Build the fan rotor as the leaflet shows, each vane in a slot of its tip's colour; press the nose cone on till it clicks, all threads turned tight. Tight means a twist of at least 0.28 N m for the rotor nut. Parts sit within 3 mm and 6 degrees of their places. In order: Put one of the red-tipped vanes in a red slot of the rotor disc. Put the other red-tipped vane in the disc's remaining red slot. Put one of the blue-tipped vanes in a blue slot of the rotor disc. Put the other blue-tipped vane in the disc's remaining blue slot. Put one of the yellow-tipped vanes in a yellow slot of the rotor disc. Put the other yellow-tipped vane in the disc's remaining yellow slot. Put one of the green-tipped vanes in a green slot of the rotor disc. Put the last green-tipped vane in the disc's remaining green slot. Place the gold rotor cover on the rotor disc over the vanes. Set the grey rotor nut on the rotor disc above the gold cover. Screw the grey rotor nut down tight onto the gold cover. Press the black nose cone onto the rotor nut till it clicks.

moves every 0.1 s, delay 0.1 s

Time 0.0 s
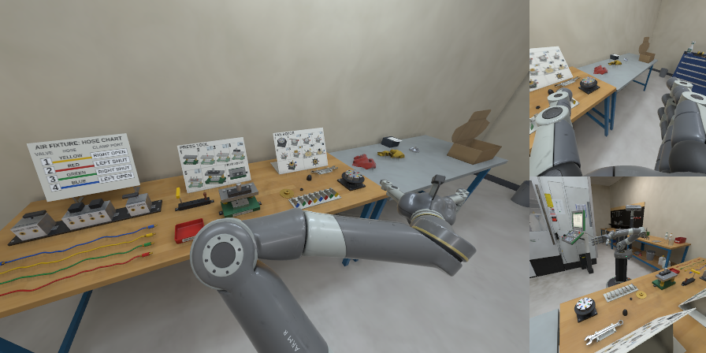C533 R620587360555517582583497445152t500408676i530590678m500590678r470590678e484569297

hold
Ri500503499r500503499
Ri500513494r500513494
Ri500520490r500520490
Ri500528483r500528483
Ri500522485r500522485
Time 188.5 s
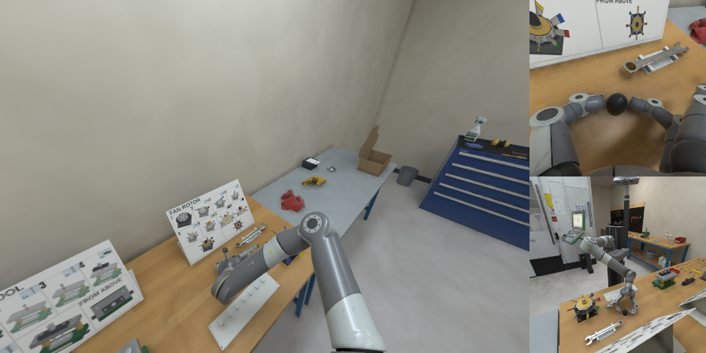C533 R460714386493560580597484520038t500467658i530624657m500529660r470624657e543613344

Rt500504500m500495500
Rt500503500m500495500
Rt500499499m500499499
Rt500503498i500498501m500492496r500497503
Rt500507495i500495504m500485492r500493506
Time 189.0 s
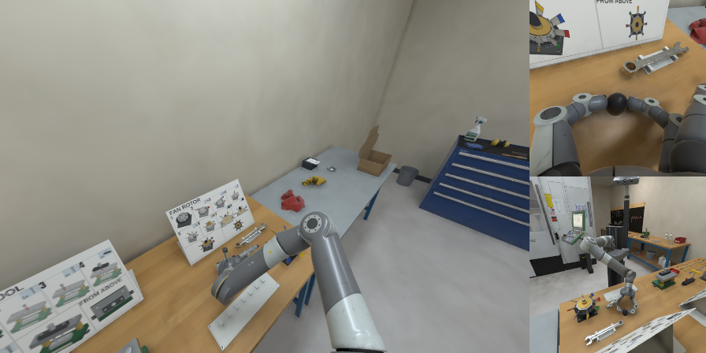C533 R460714386493560580597484520029t500472658i530624657m500524661r470624657e543613344

Rt500511495i500493506m500482491
R500499500i500492506r500492506
R500494500t500513494i500492506m500482492r500492506
R501487500i500492506r500492506
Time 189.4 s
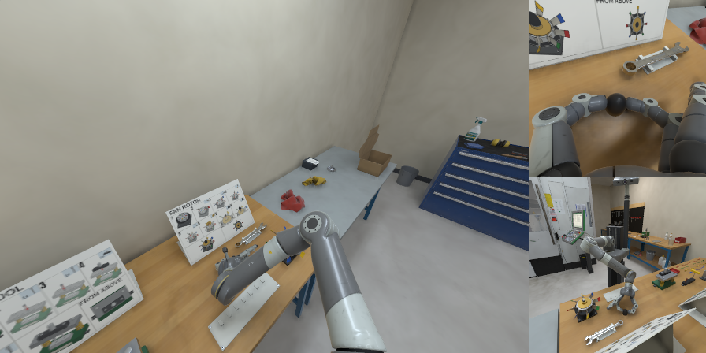C533 R460713386493560580597485520027t500471658i530618663m500522659r470617663e543613344

R502475500i500492505r500492505
R505463501i500492505r500492505e512473494
R512458503500501500500i500492505r500493504e519469492
R521458505500502500500i500492505r500492504e524466489
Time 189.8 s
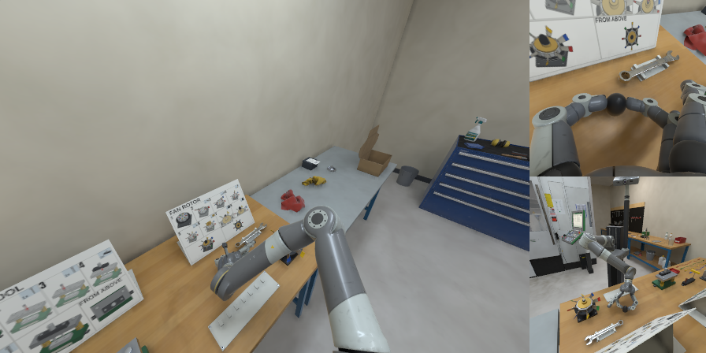C533 R461703386493559580597485520027t500472658i530607670m500522659r470607670e546604342

R530464508500502500500e530468487
R536471509500502500500r500494503e535473486
R541479510500502500500m500482492r500494503e537479485
R545486511500502500500e539483484
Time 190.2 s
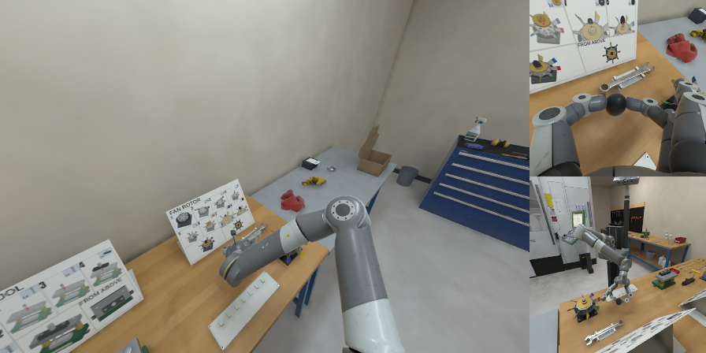C533 R473687389495559580597485517027t500472658i530600675m500522659r470599674e559591337

R546489512500502500500e539486482
R547490511500502500500e538486480
R547491511500502499500e537488479
R546491511500502499500e535490478
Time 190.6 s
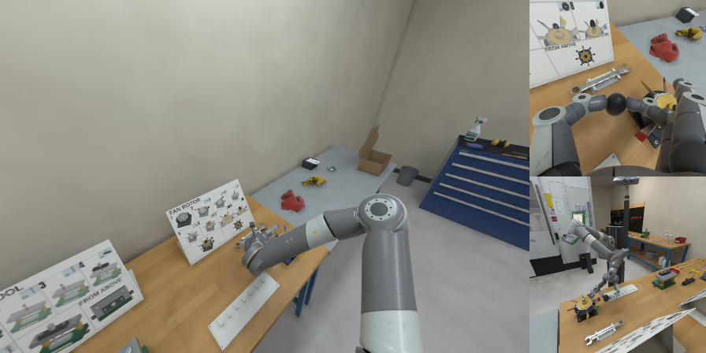C533 R494681394497560580598485515027t500472658i530599675m500522660r470595676e576584329

R546491511500502500500e534490476
R546492511e532491475
R545496511500502500500e529495477
R541502510
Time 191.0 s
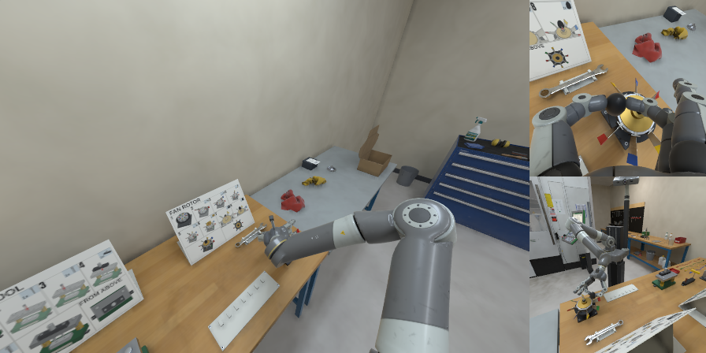C533 R514678399499560580598484512027t500472658i530599675m500522660r470595676e592579318

R529510507
R517515504
R506513502
R502507501
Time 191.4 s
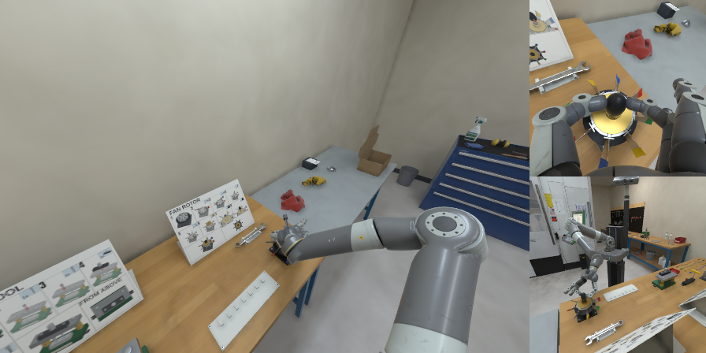C533 R528681402500560580598485511027t500472658i530599675m500522660r470595676e600582313

hold
R500500499
hold
hold
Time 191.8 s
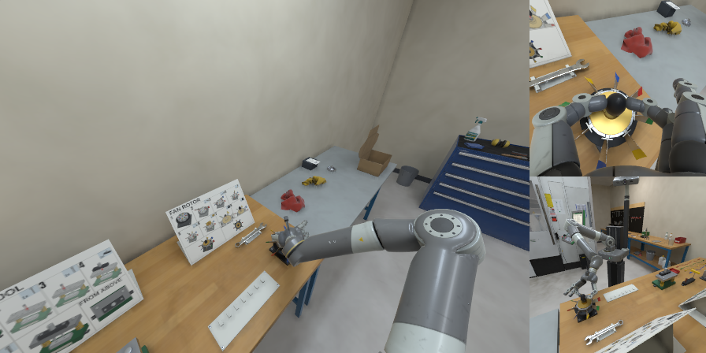C533 R528683402501560580598484511027t500472658i530599675m500522660r470595676e600583314

R500501499499500502500
R500502499499500503500
R500504499499500502500
R500506500
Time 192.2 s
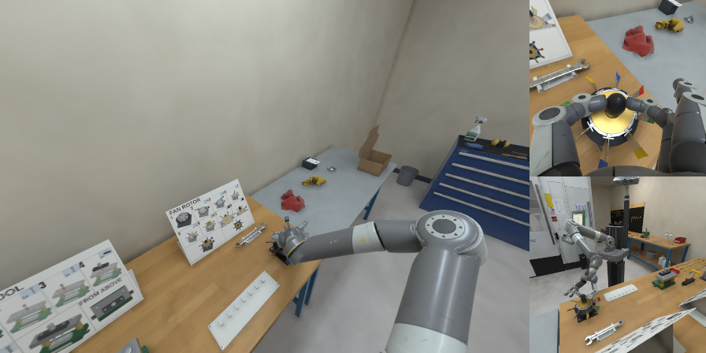C533 R528684402499560580599487511027t500472658i530599675m500522660r470595676e601584313

R500508500
R500508500
R500507500e504510503
R500505500e504508502
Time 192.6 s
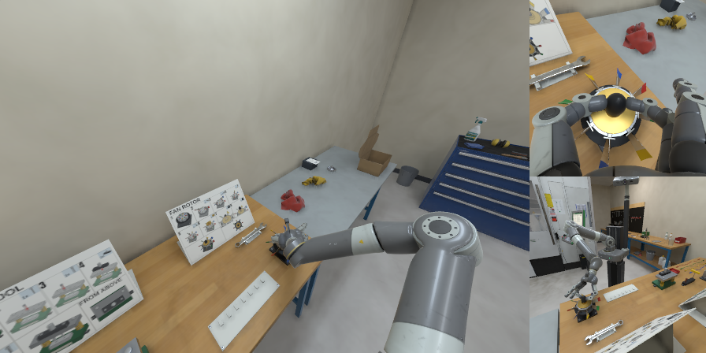C533 R528687402499561579599488511027t500472658i530599675m500522660r470595676e602586315

R500504500e501505502
R500505499e500504502
R500506499e500504502
R501507499
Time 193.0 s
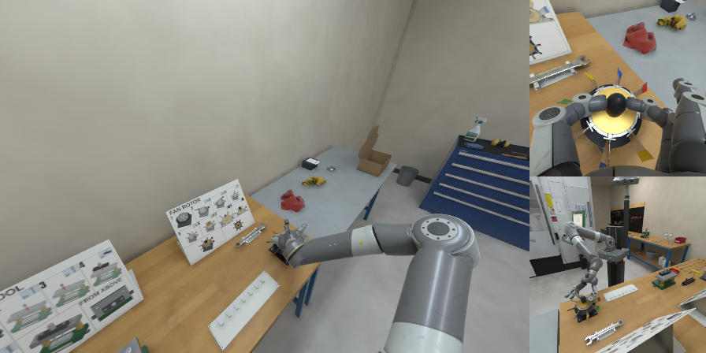C533 R528688402499560580599487511027t500472658i530599675m500522660r470595676e603588316

R501508499
R500509499
Rm500481490
hold
R501506499
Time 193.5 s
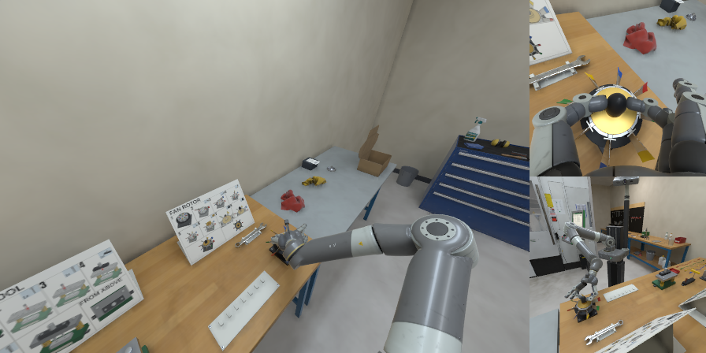C533 R528688402499560580599488511027t500472658i530599675m500523660r470595676e603589316

R501503499
R501501499
R501499499
R501498499500500500500
